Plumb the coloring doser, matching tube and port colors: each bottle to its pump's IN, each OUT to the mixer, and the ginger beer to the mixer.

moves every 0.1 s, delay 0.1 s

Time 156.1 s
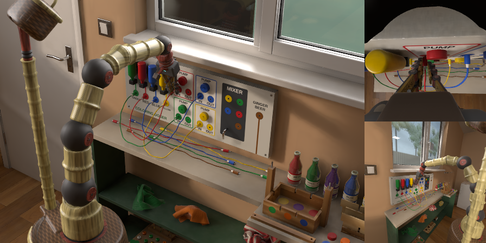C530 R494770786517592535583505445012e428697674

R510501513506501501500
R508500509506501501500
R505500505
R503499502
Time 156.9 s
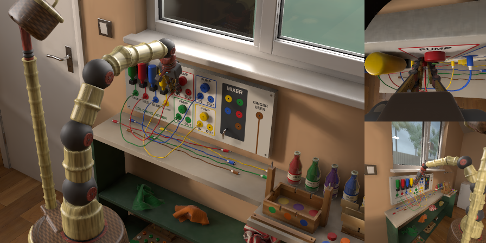C530 R494770787514590541583512446012e428697671

hold
R501499499501501500510
R501499499501501500508
hold
hold
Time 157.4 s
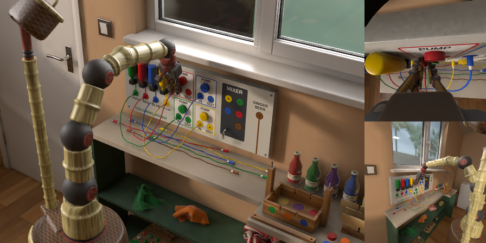C530 R494770786514590542583513445015e427697671

hold
hold
R498495496
R495488488
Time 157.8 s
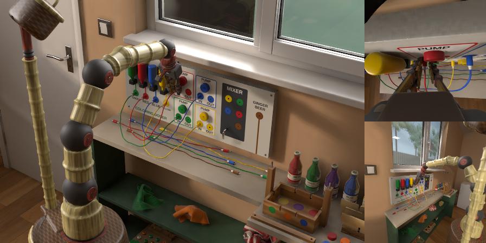C530 R494770786514590542583513445020e427696670

R496482476500502500500
R502480463499506500500
R513485457498510502500
R525494456497513503500
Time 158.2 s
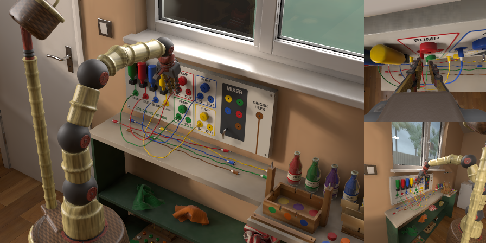C530 R494764775516590540579512440020e422693661

R533503458496515503500
R536507459495516503500
R537508460496516503500
R538511462497517504500
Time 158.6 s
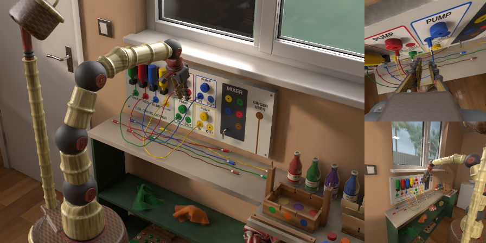C530 R508765758520593532564512424020e424693658

R540515464497517504500
R542518468497516504500
R542520472498516504500
R542521473498516504500
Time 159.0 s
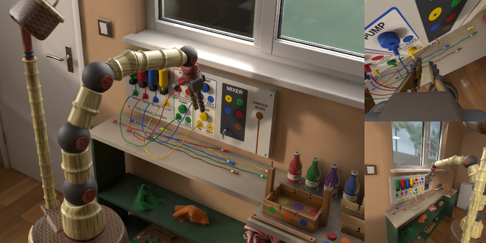C530 R526772744520595524543513411020e433695661

R542522473498516504500
R542521473499516504500
R542521473499516504500
R542521473499516504500
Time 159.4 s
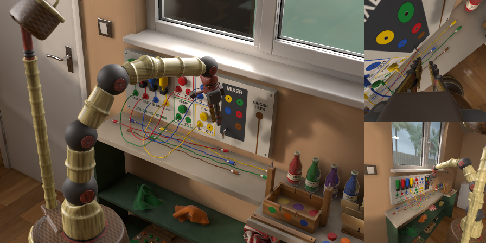C530 R544782733518597517519514403020e446700665

R541521474498516504500
R541521473498516504500
R542521473499516504500
R541521473499516504500
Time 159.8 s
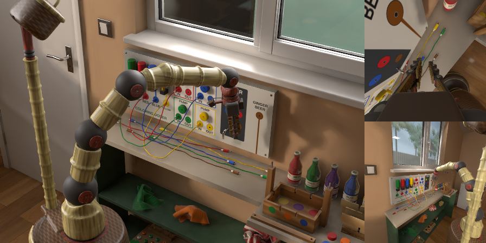C530 R562792722514598511495512401020e462708667

R541521474499516504500
R541521474499515504500
R540522474499515504500
R539524475499516504500
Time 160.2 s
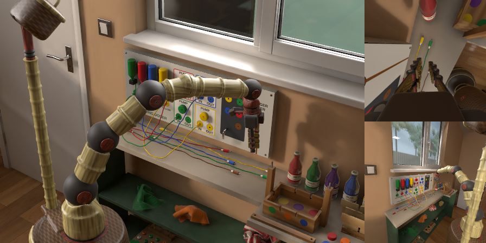C530 R581801711509599507471509405020e479720668

R533527480499516503500
R523533487500516503500
R512532493500513503500
R504526498500509502500
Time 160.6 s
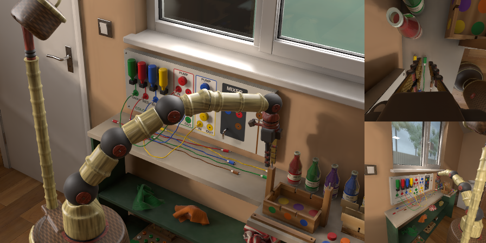C530 R594815703503600504449505414020e492734668

R499515500500505500500
R498505501
hold
hold
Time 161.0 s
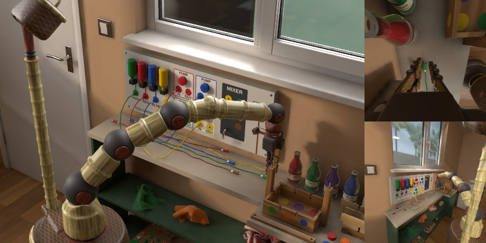C530 R594821703503600504443505418020e493735668

hold
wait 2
R497497501
hold
hold
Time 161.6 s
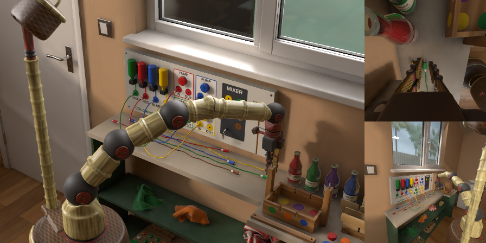C530 R594821703503600504443505418020e493735668

hold
R494503504500500501500
R489506508499499501500
R485510512497499501500
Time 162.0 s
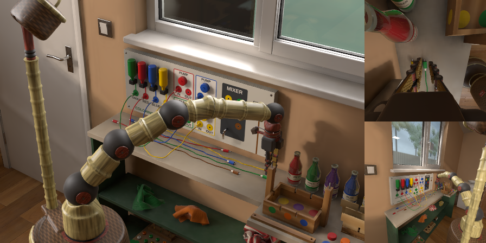C530 R592823705502600503444504417020e492735669

R485510512497499501500
R489512508498499501500
R493512504499499501500
R496512502
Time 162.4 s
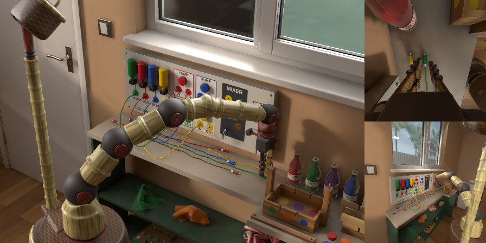C530 R588828709500600500445500416020e491736672

R498510501
R499505500
hold
R499501499500500500491
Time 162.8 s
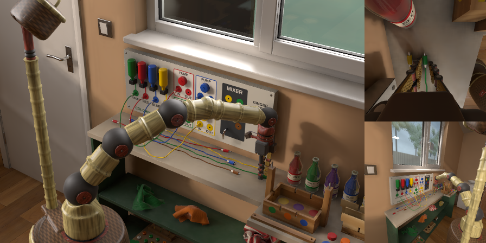C530 R587831709500600500445500416020e492737673

hold
hold
hold
hold
hold
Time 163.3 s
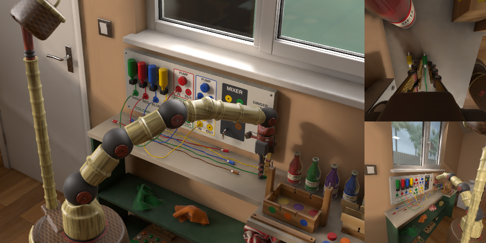C530 R587831709500600500445500416013e492737673

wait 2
R499489499
R498477497501499499500
R496463489500498498500
R492455481499497498500
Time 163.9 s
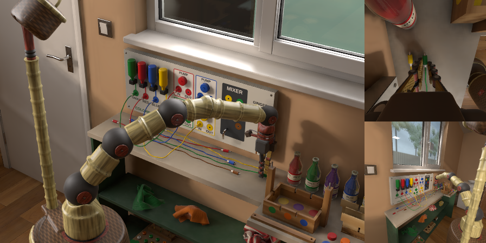C530 R587826708501600500446500416013e489732671

R491451476499495498500
R491451474499494498500
R492451475498495497500
R492449477497495496500
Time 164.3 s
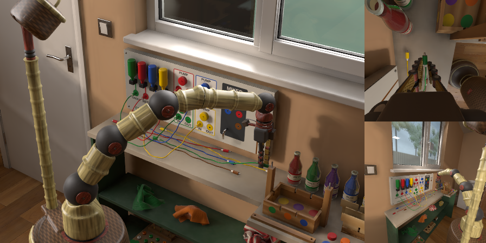C530 R584805698504600499452501412013e481720665

R493447481497495494500
R493445484496495491500
R495444488495496489500
R496443493495496487500
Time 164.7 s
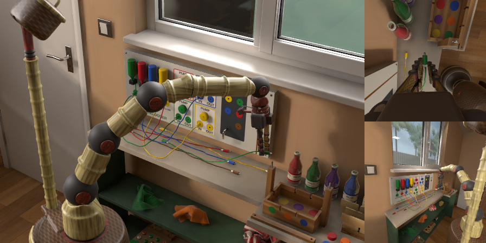C530 R582783690516599495459502409013e469709661

R498444496495496485500
R497443498495497484500
R498443499494497484500
R498443499494497483500
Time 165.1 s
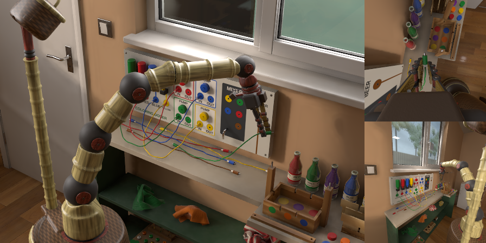C530 R581759688538592490465504407013e455701659

R499444499495497483500
R498442499495496483500
R498442499494496483500
R498443499494497483500
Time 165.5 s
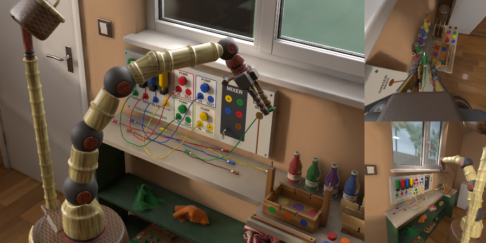C530 R581735688560579485471504404013e443695656

R498443499495497483500
R498443498495497483500
R498442498495496483500
R498443499495496483500
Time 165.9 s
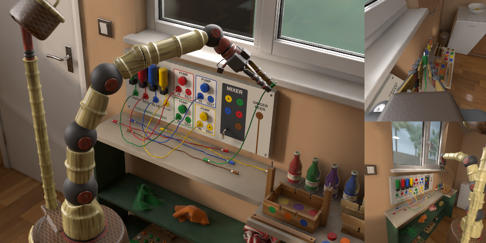C530 R580711688578560483477503403013e434692654

R499446498495497484500
R499451498495497485500
R499462499497498488500
R498473499498499492500
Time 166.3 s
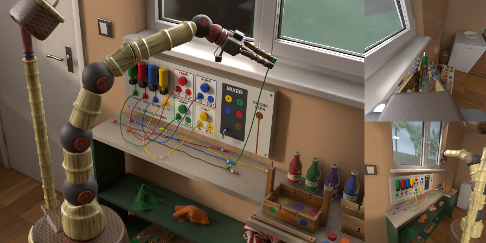C530 R580689688590539483482501402013e429691652

R499486498499499496500
hold
R500499498500500499500
hold
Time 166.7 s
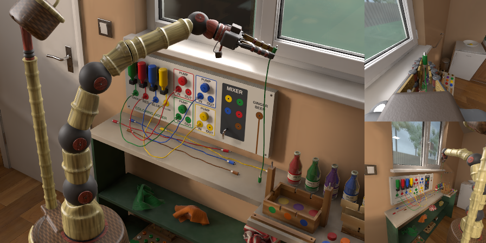C530 R580684688592535484483501401013e428691651

hold
hold
hold
R499499498
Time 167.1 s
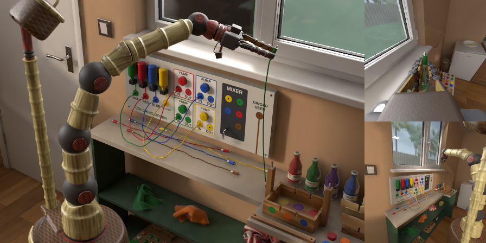C530 R580684688593534484483500401013e428691651

R499499497
hold
hold
hold
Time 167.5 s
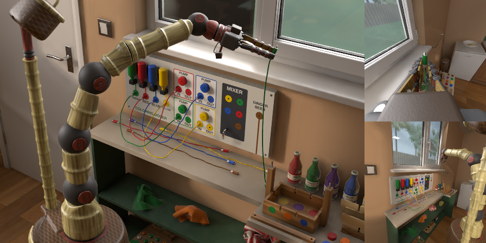C530 R580684687593534484483500401013e427691651

hold
hold
hold
hold
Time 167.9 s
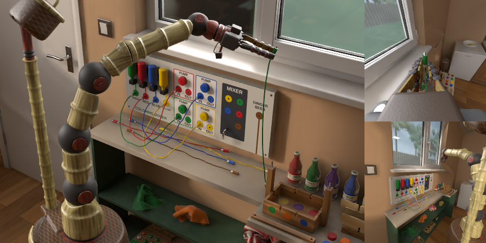C530 R580684687593534484483500402013e427691651

R494505505500500502500
R488512513500500504500
R481519521501499506500
R476523525501498508500
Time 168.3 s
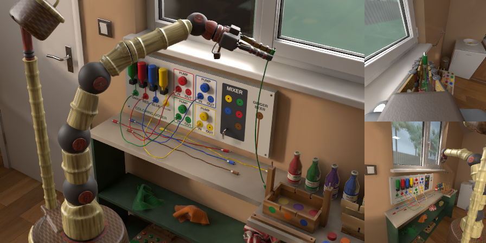C530 R577688691591538484483500401013e426691652

R471527527500497509500
R469530527499495509500
R467530526497493509500
R466529525496491509500
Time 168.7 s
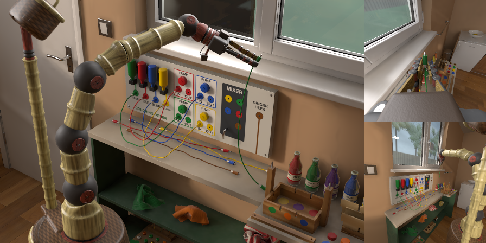C530 R564701703587548489489497401013e421690651

R465530524496489508500
R464530522495487508500
R463529520494486507500
R463529521494485507500
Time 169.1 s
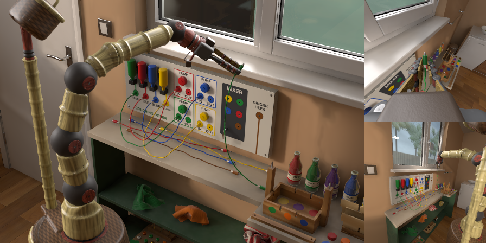C530 R549714714582557499506489401013e413689646

R463530521494485507500
R464530521494485508500
R463530521494485508500
R463530521494486507500
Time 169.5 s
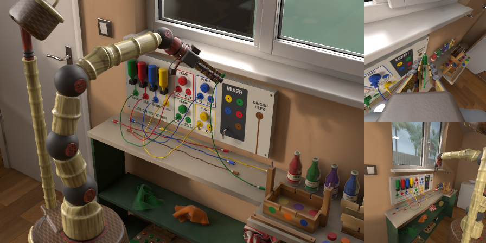C530 R533728724575565510528481406013e408689641

R462530521494486507500
R463530521494485507500
R463530521494485507500
R463530521493485507500
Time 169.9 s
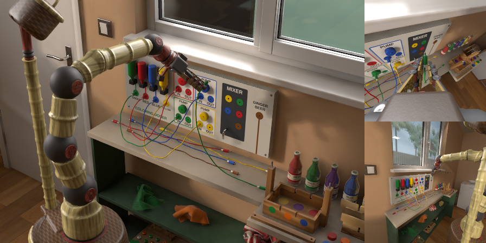C530 R517741733566573518549476416013e406690639

R462529521493485507500
R463530521494485508500
R465532521495486507500
R468534521495487506500
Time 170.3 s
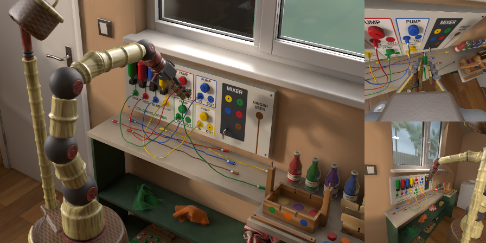C530 R501755742554581523568474431013e407690640

R474538522496489506500
R482541522497491505500
R493545520498495503500
R500547519499498501500
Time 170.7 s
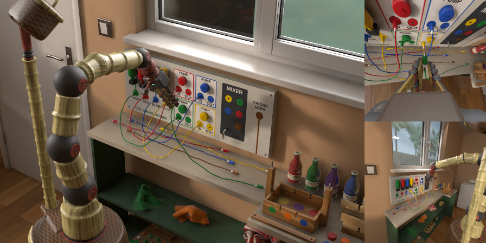C530 R491772752545586525579475443013e411691647

R504547518
R505547517
R506547516
R508546516
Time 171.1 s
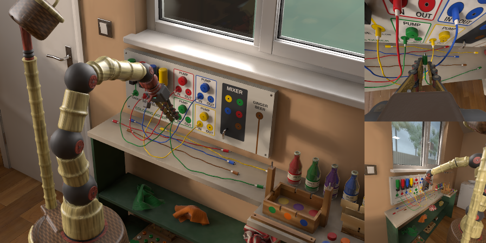C530 R493794760544587524579475444013e418695660

R512540517
R514533518
R514520517
R512510513
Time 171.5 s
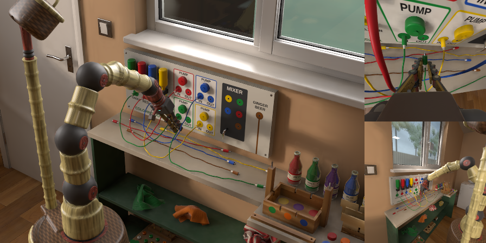C530 R498811768544587524579475444013e424700672

R508501507
hold
R500497499
hold
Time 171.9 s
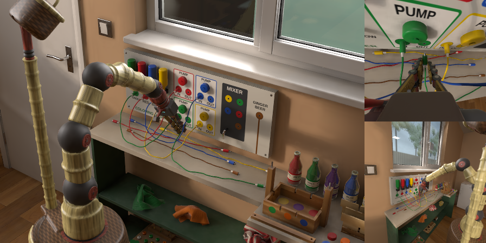C530 R501812771544586524579475444013e426701674

hold
hold
R504498503501499500500
R507498508
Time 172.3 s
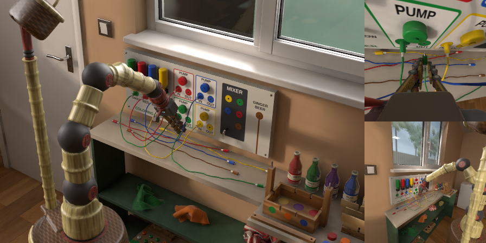C530 R501812772544586525579476444013e426701675

R507496509
R505494509
R503493506
R502495504
